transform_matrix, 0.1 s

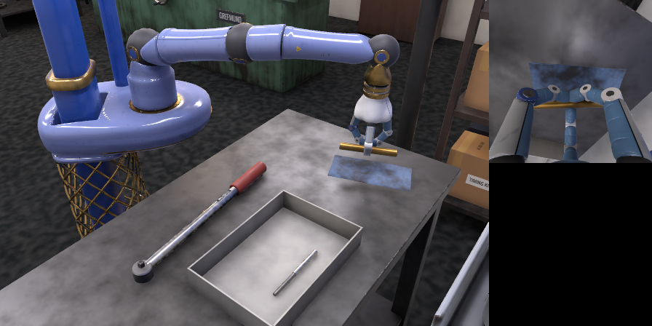R 623 -336 859, 0 -1 -100, 62 -78 1, 9, tips 0 -7 133, 6 2 132, -21 13 133. Camera 256 -1246 1467, 5 82 -57, 100 -8 -3
matrix: 0.783 0.622 0.002 0.623 0.622 -0.783 -0.009 -0.336 -0.004 0.008 -1.000 0.859; gripper: 0.009; thumb: 0.000 -0.007 0.133; index: 0.006 0.002 0.132; middle: -0.021 0.013 0.133

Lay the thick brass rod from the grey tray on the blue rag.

matrix: 0.816 0.577 0.003 0.633 0.577 -0.816 -0.003 -0.327 0.000 0.004 -1.000 0.829; gripper: 0.000; thumb: 0.000 0.007 0.122; index: -0.012 -0.007 0.115; middle: -0.002 0.001 0.119
